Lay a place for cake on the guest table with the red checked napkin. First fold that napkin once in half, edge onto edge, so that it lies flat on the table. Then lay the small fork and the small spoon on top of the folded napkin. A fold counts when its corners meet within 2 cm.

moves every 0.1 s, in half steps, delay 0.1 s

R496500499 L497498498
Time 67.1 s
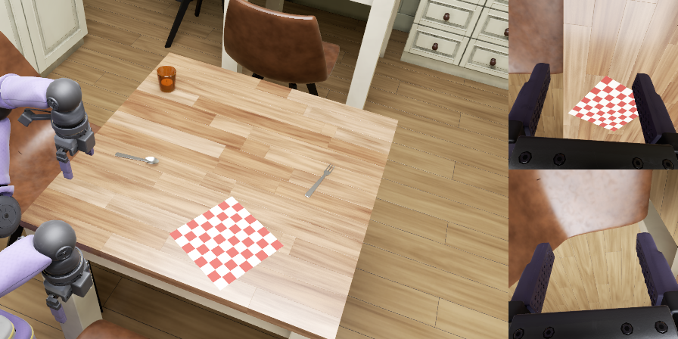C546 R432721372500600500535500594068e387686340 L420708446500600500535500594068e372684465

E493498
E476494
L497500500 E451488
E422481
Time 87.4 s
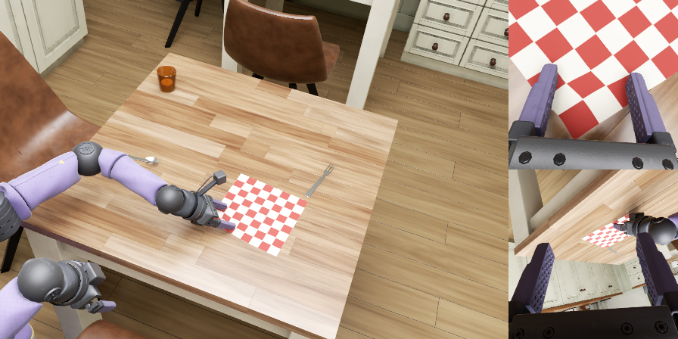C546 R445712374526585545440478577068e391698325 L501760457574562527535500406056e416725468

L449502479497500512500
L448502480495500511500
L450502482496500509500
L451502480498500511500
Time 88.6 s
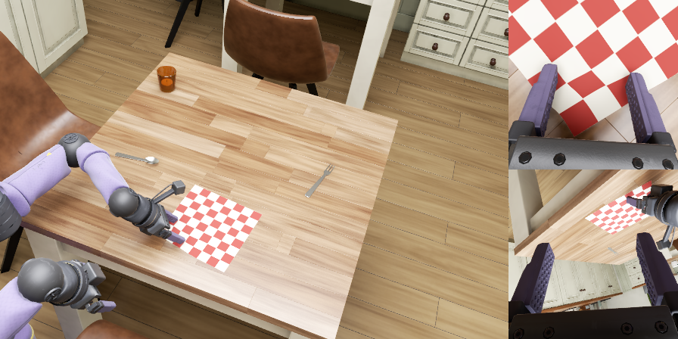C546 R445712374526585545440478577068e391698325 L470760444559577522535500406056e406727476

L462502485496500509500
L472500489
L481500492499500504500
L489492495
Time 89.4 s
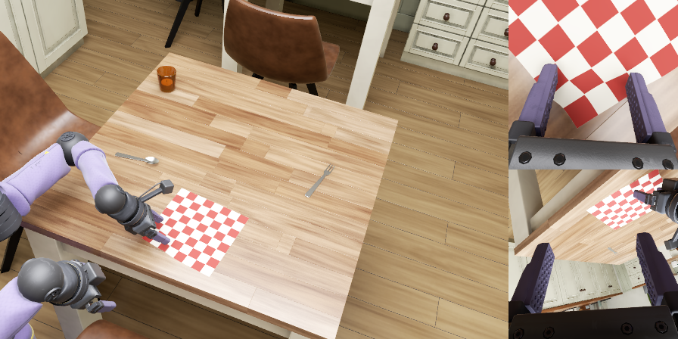C546 R445712374526585545440478577068e391698325 L463756442555581521535500406056e404727477

hold
hold
L498498499
L499496502497496501497
L500492514484480499500
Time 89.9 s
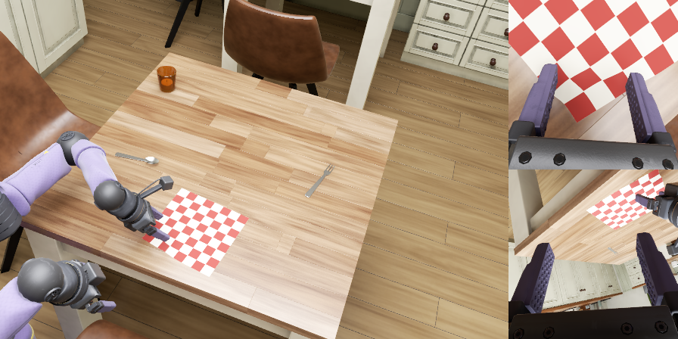C546 R445712374526585545440478577068e391698325 L463753441555581521535500406056e405726476

L501490532470462495500
L496486557461448494496
L489482579453438495494
L477482586452434497500
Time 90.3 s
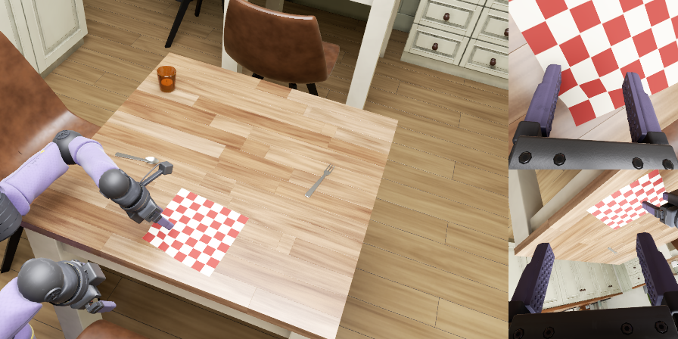C546 R445712374526585545440478577068e391698325 L463752449552584517557481420050e401727479

L470484586453432498496
L464488584456432498500
L458492582457430500497e464524507
L453494582456430502500
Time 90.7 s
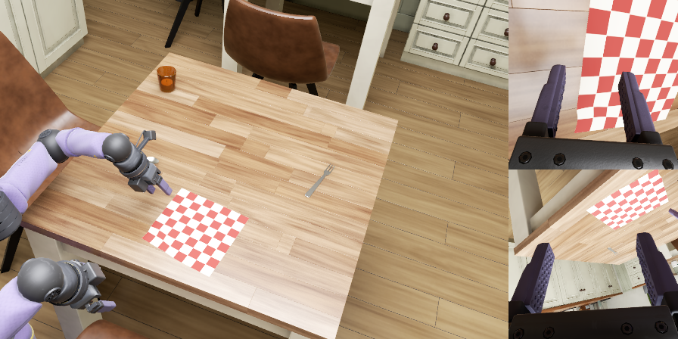C546 R445712374526585545440478577068e391698325 L458749468546588511586459469043e390732483

L455496573460434503500
L470496545477458502500
L488498514
hold
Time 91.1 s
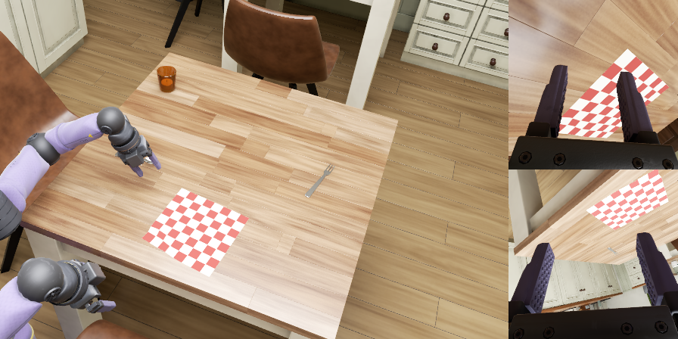C546 R445712374526585545440478577068e391698325 L450748483542591505588458521040e383736484

hold
L475498531483470503497
L450498565466438504493e473498504
L439502575461428505500e462486506
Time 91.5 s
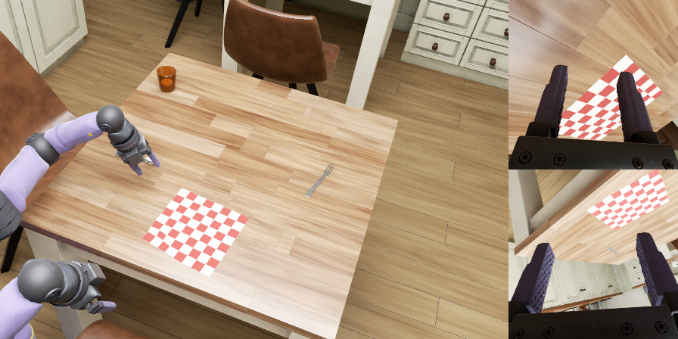C546 R445712374526585545440477577068e391698325 L448748485540592505586461531040e382736484

Re506502506 L437504571461428508494e459474504
L436508565465426510500e456464502
L434510557466426511500e455462499
L444510542472434510500e468472498
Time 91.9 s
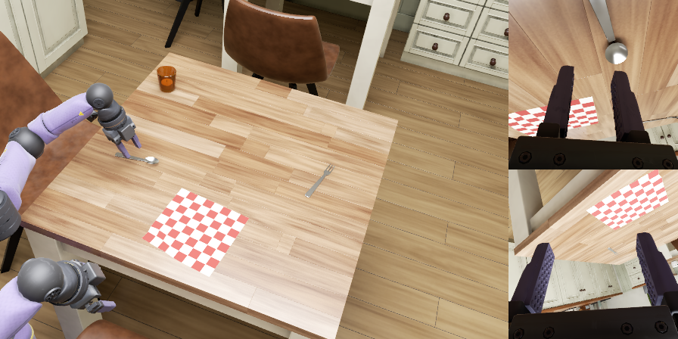C546 R445712374526585545440478577068e391698325 L435749501534594498556482581031e372732485

L460508524477446509500e481480497
L477506509487470506500e496488499
L492500502496490502497e498492499
L498498499
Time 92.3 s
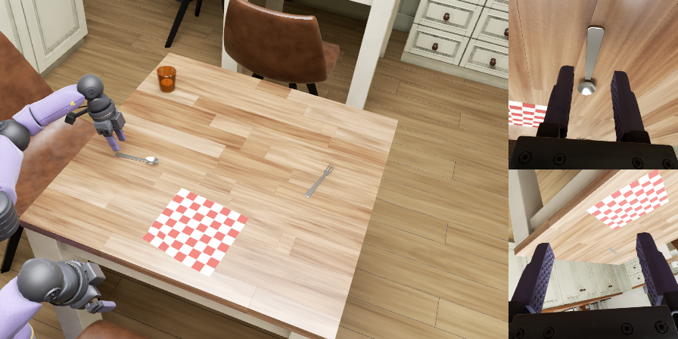C546 R445712374526585545440478577068e391699325 L426752508530595493521500598031e366727485

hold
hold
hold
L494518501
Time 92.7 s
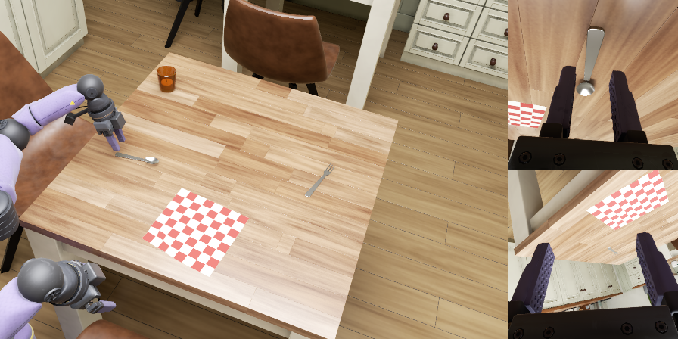C546 R445712374526585545440478577068e391698325 L426752508529595494520500598028e366726485

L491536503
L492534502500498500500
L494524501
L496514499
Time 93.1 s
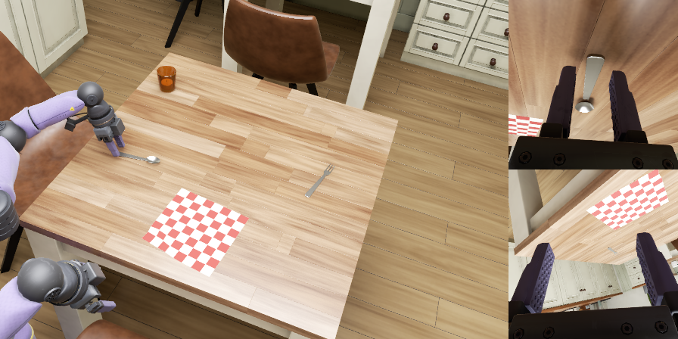C546 R445712374526585545440478577068e391698325 L425758508529595494519500598028e364728484

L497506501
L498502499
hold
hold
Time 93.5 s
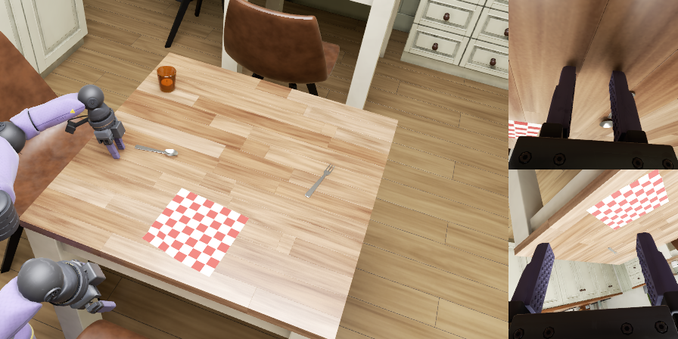C546 R445712374526585545440478577068e391698325 L425760508529595494519500598028e363729484

hold
L502488504
L511476509
L529474521e550490504
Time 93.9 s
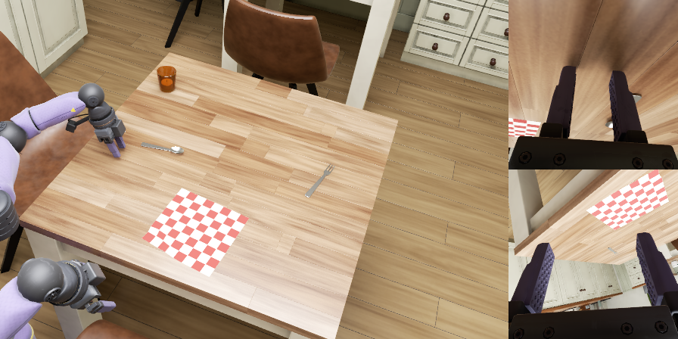C546 R445712374526585545440478577068e391698325 L425758509529595494519500598028e364728484

L546476532e579490504
L557486537
L554498538
L539508528
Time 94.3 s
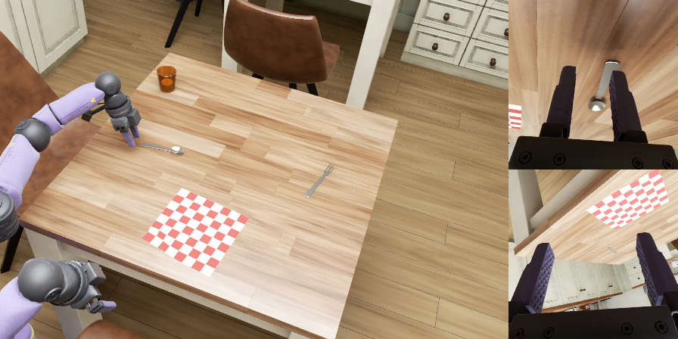C546 R445712374526585545440478577068e391699325 L436755517529595493520501598028e379726485

L523512515
L510506507
hold
L497498498
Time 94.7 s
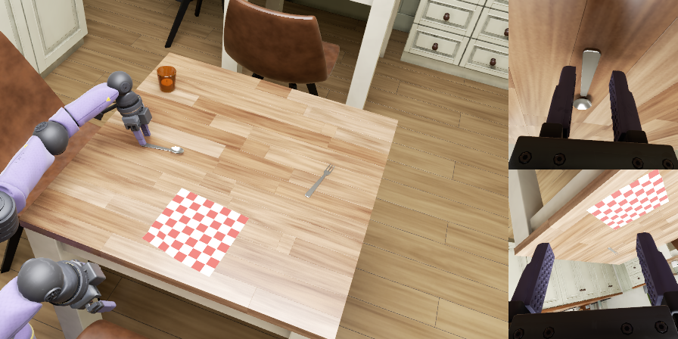C546 R445712374526585545440478577068e391699325 L441757520529595493519501598028e390725483

hold
hold
L497510498
L495520497
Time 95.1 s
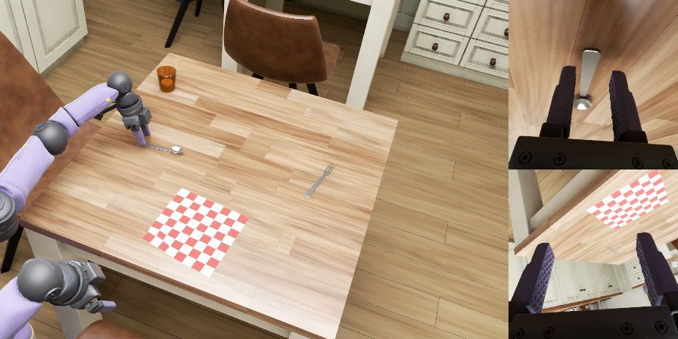C546 R445712374526585545440478577068e391699325 L441757520529595494519500598028e390725483

L492518497
L495510497
hold
hold
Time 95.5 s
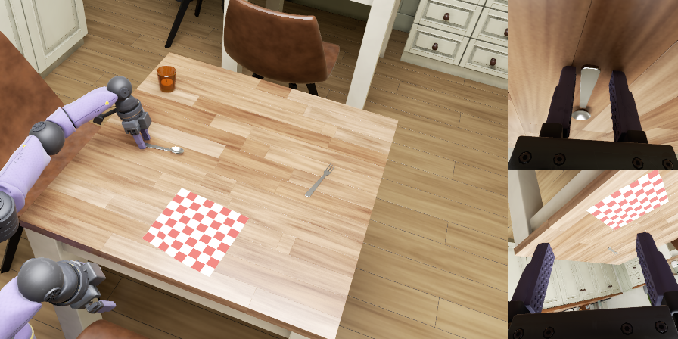C546 R445712374526585545440478577068e391699325 L441761520529595494519500598028e387726484

L497498498
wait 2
L496500495
L496502492500500500473
L496502495
hold
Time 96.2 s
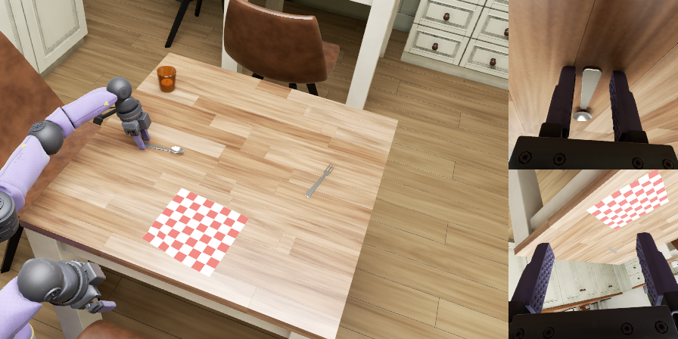C546 R445712374526585545440478577068e391699325 L440761520529595494519500598028e386726484

hold
hold
hold
L499494497
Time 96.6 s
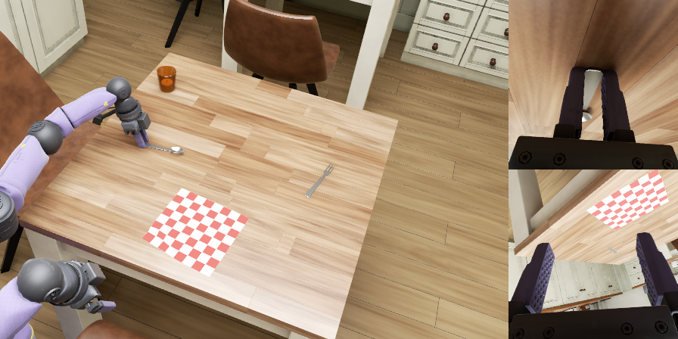C546 R445712374526585545440478577068e391699325 L440761519529595494519500598014e386726484

L499482494
L498466489
L496454481501500498500
L498450467
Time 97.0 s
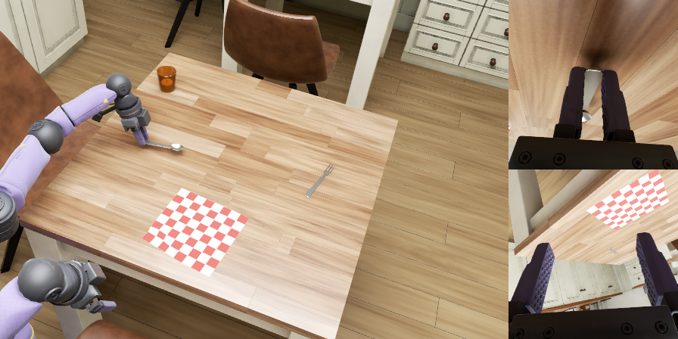C546 R445712374526585545440478577068e391699325 L440756518529595494519500598014e387725484

L500452460
L500464464
L499476473
L498488484
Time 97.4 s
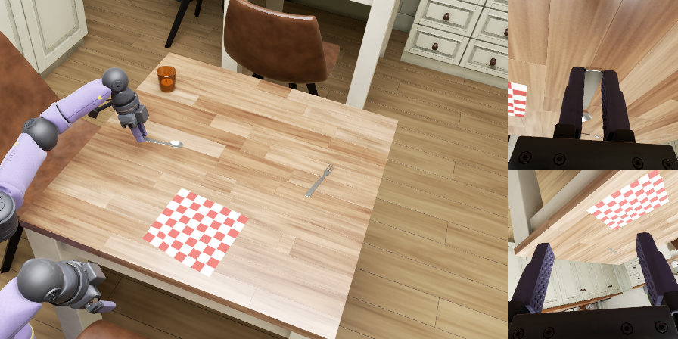C546 R445712374526585545440478577068e391699325 L441747511529595495519500598014e384724484

hold
hold
L503486492505524489500e504508501
L510472485511548479500e502508501
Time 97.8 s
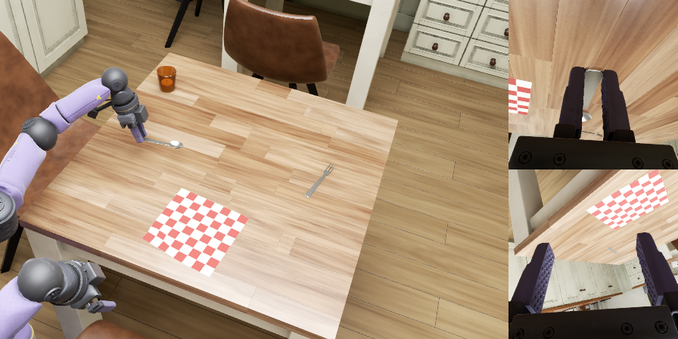C546 R445712374526585545440478577068e391699325 L441746510530595494522499598014e383723484

L525458476519560472500e510504499
L539450466525568466500
L551452462529570464500
L559458462531570463500
